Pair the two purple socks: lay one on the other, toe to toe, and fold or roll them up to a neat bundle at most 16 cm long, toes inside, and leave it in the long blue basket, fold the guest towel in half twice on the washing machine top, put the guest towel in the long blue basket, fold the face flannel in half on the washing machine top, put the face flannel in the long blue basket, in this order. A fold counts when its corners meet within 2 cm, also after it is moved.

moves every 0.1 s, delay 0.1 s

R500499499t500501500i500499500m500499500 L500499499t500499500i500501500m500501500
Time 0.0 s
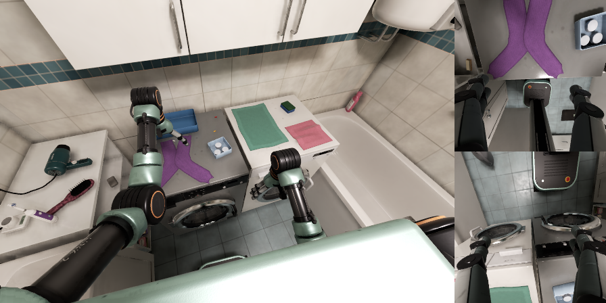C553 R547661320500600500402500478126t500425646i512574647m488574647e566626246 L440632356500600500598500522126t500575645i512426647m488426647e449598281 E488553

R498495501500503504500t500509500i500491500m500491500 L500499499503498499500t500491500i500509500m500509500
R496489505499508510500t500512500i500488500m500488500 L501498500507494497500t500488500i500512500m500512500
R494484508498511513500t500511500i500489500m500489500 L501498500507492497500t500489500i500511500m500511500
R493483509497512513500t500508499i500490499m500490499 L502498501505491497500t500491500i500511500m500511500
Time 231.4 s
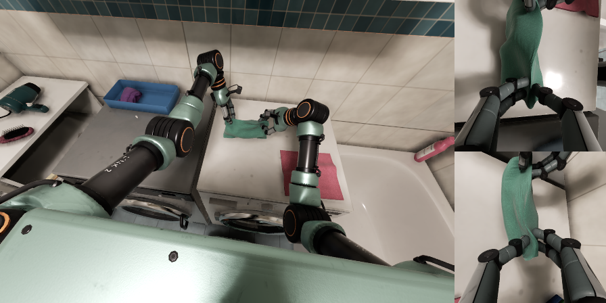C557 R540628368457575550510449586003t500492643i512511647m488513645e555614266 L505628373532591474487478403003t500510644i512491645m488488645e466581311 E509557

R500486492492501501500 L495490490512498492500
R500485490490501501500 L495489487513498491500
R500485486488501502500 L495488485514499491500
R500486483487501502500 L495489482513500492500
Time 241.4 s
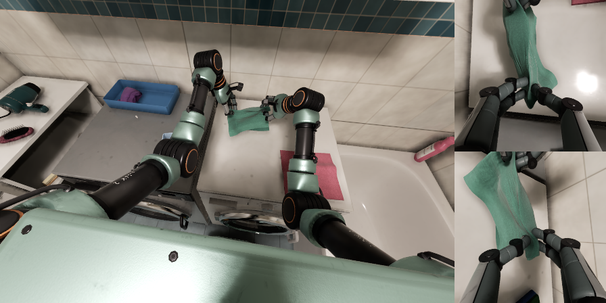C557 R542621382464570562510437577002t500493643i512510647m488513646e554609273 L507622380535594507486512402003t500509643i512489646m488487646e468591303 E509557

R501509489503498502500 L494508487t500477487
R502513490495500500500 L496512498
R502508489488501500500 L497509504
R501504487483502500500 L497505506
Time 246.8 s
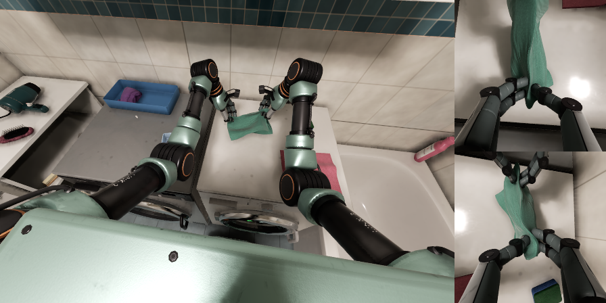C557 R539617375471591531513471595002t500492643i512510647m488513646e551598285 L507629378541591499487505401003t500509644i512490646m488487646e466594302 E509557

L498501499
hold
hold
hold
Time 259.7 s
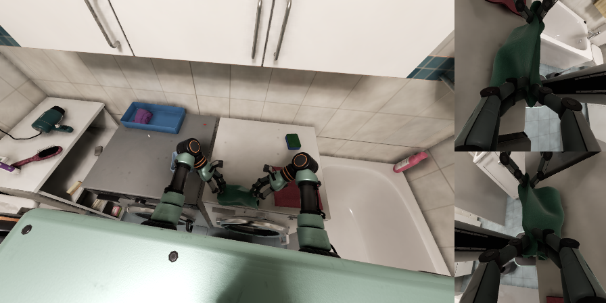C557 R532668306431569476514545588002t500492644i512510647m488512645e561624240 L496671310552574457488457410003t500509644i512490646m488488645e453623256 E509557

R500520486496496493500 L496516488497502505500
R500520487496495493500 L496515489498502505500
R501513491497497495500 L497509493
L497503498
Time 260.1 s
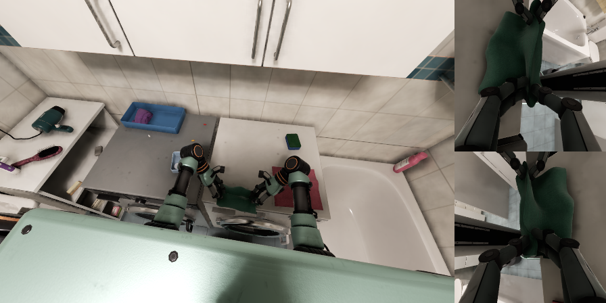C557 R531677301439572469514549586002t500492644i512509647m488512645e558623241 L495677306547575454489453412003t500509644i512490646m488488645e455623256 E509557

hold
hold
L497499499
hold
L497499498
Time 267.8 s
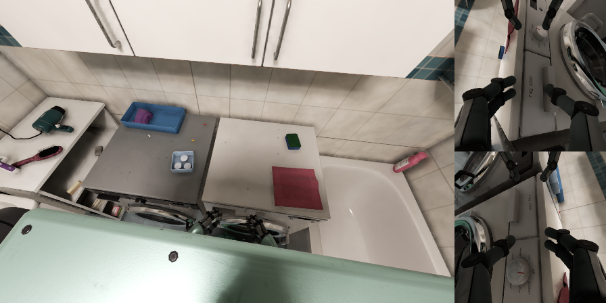C557 R529696280447538576503412547046t500468645i512531646m488531647e554613186 L491696286572538559491588454046t500532645i512469647m488469647e441613202 E509557

R505515487480503499500 L493515489481497506500
R505515487480503500500 L493515490481497506500
R505515489480503500500 L493515490481497507500
R505515489480503499500 L493515490481497507500
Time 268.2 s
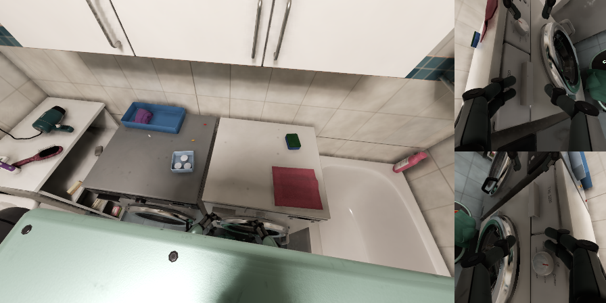C557 R531703275450559564505429570046t500468645i512531646m488531647e553611184 L488703281565559548486571431046t500532645i512469647m488469647e442611199 E509557

R504515488480503499500 L493515490481497506500
R504516488480503499500 L493516489481497506500
R505516488480503499500 L492516490481497506500
R505516489480503499500 L492516490481497507500
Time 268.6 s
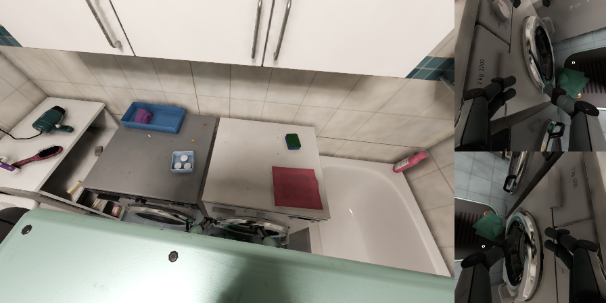C557 R533710269454576546508451587046t500468645i512531646m488531647e552612184 L485710276557575532484549414046t500532645i512469647m488469647e443611200 E509557

R505516488480503499500 L493516491481497507500
R504516488480503499500 L493516490481497507500
R504516488480503499500 L493516490481497506500
R504516489479503500500 L493516489481497506500
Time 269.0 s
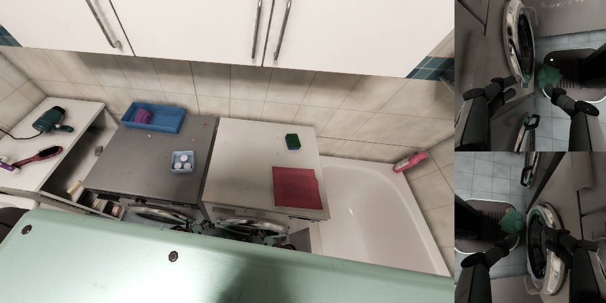C557 R535718263456587524511478597046t500468645i512531646m488531647e552614189 L481717271548587512484522404046t500532645i512469647m488469647e444614204 E509557

R504515489481502500500 L493515491482497506500
R503509493488501499500 L496509495488498504500
L499503499
L500500499
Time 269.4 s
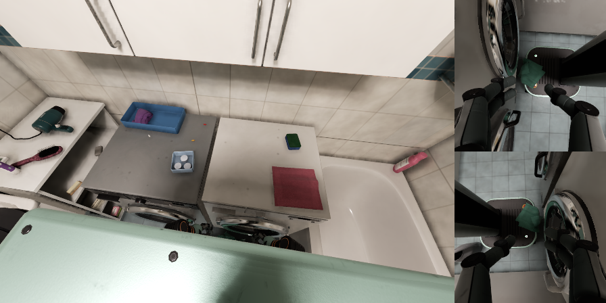C557 R536723259458590506514500599046t500468645i512531646m488531647e554618195 L479723267543590495487500401046t500532645i512469647m488469647e444618210 E509557

hold
B500501500
R500500500 B499506500
B498517500
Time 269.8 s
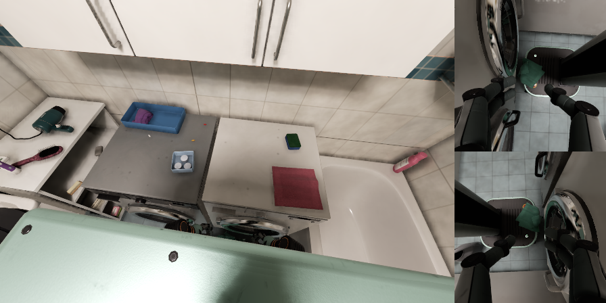C557 R536723259458590506514499599046t500468645i512531646m488531647e553618196 L479723267543590495487500401046t500532645i512469647m488469647e445618211 E509557

B497530500
B495541500
B494550500
B493559500
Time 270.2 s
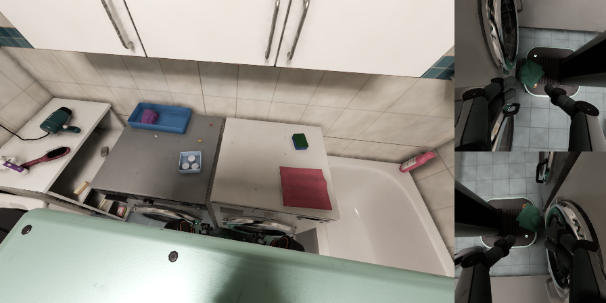C557 R535723259457590506514499599046t500468645i512531646m488531647e554618196 L478723267542590495487500401046t500532645i512469647m488469647e446618211 E509557

B492563500
B492565501
B492563501
B493562500
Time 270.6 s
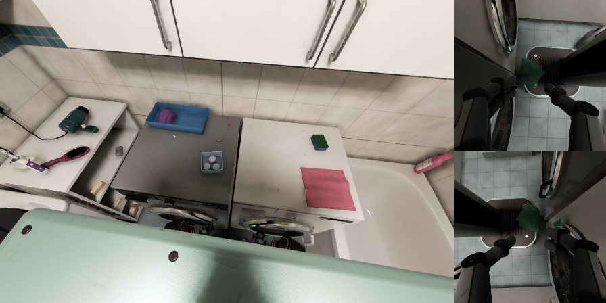C557 R537723259458590506514499599046t500468645i512531646m488531647e558618196 L479723267543590495487501401046t500532645i512469647m488469647e449618211 E509557

B493557500
B494549500
B495539500
B497528500
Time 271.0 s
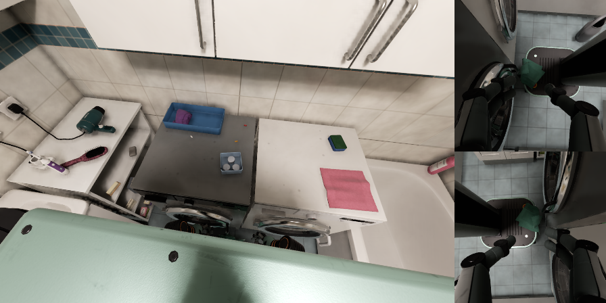C557 R537723259458591506514499599046t500468645i512531646m488531647e557618196 L480723267543590495487501401046t500532645i512469647m488469647e449618211 E509557

B498516500
hold
hold
hold
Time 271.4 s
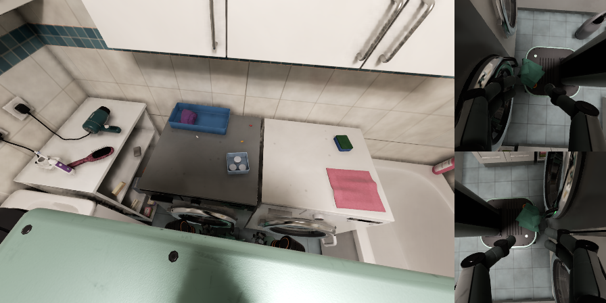C557 R537723259458590506514499599046t500468645i512531646m488531647e555618196 L480723267543590495487501401046t500532645i512469647m488469647e446618211 E509557

hold
hold
hold
hold
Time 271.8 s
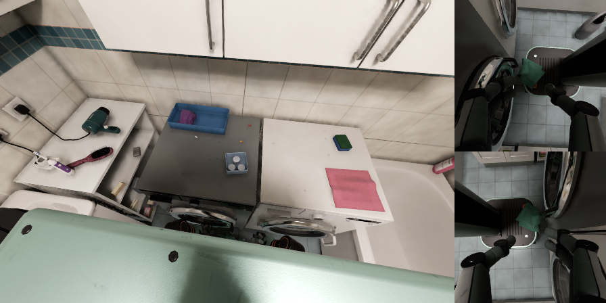C557 R536723259458590506514499599046t500468645i512531646m488531647e553618196 L479723267543590495487500401046t500532645i512469647m488469647e445618211 E509557

hold
B495499500
B485499500
B472499500
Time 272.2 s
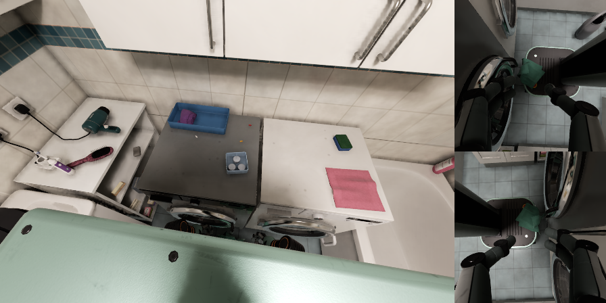C557 R536723258458590506514500599046t500468645i512531646m488531647e553618195 L479723267543590495487500401046t500532645i512469647m488469647e444618210 E509557

B460498501
B450498501
B443498501
B438498501
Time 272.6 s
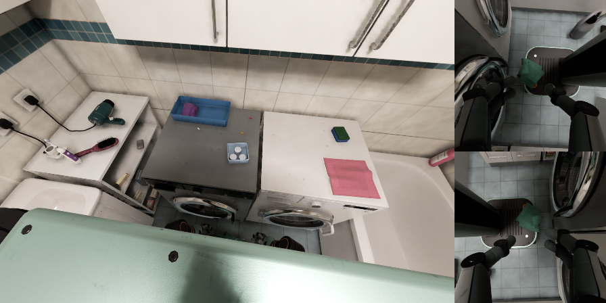C557 R536723258458590506514499599046t500468645i512531646m488531647e554618198 L479723267543590495487500401046t500532645i512469647m488469647e445618213 E509557

B434497501
B435497501
B438497501
B442497501
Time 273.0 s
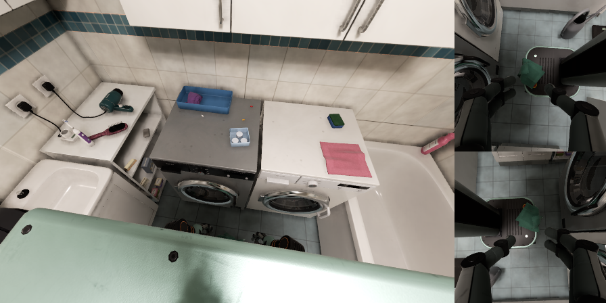C557 R536723259458590507514499599046t500468645i512531646m488531647e554618200 L479723268543590495487501401046t500532645i512469647m488469647e445618215 E509557

B450498501
B459499501
B471499501
B484499500
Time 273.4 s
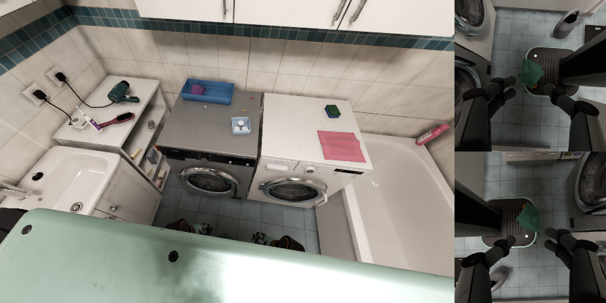C557 R536723260458590507514499599046t500468645i512531646m488531647e554618199 L479723268543590495487501401046t500532645i512469647m488469647e445618215 E509557

hold
hold
hold
hold
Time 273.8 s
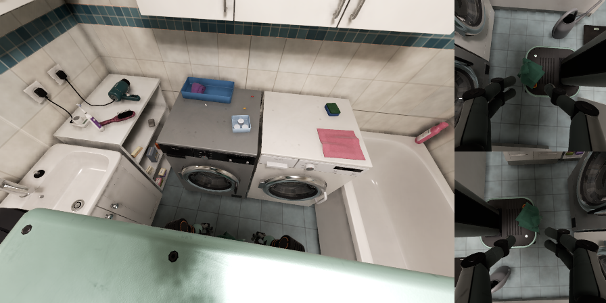C557 R536723259458590506514499599046t500468645i512531646m488531647e553618196 L479723267543590495487500401046t500532645i512469647m488469647e444618211 E509557

hold
hold
hold
hold
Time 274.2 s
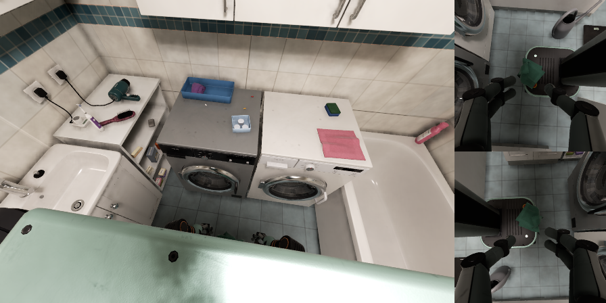C557 R536723259458590507514499599046t500468645i512531646m488531647e554618196 L479723268543590495487501401046t500532645i512469647m488469647e445618212 E509557

hold
hold
hold
hold
